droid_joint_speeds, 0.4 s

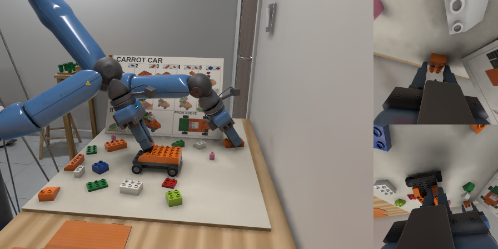R joints -38 11 106 -14 -95 -150, 494 43 70, 43 4 -90, -9 100 0, 15. L joints -5 32 63 -17 -66 -149, 740 217 34, 52 23 -82, -39 92 0, 42. Torso joints 625. Base. Camera 743 -614 396, -18 92 -36, 98 20 1

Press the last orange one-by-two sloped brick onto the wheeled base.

[0.02, -0.02, -0.02, 0.01, 0.04, -0.01, 1.00, 0.00, 0.00, -0.01, 0.00, 0.00, 0.00, 0.55, 0.000, 0.000, 0.000, 0.000]
